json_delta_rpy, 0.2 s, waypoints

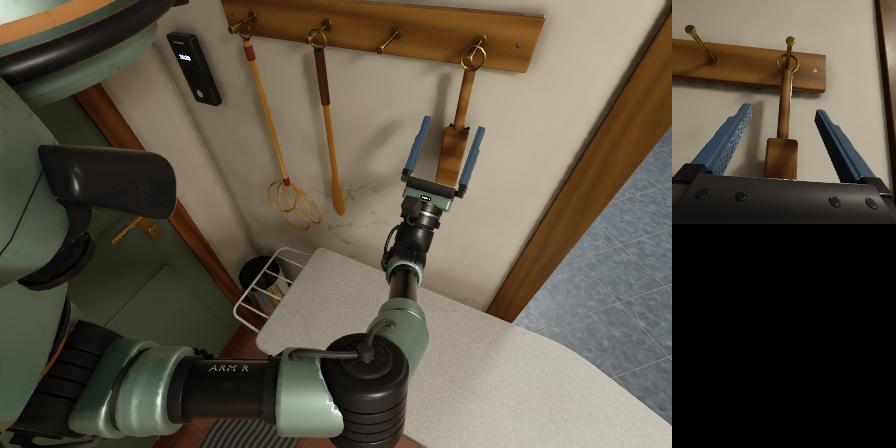R 626 246 1438, 55 56 62, 70 -71 1, 80. Camera 329 -171 1788, 11 63 -77, 96 -28 -9

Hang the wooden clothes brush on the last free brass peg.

{"arm": {"position": {"x": -35.5, "y": -35.2, "z": -29.2}, "rotation": {"roll": 0.2, "pitch": 0.5, "yaw": 0.7}}}
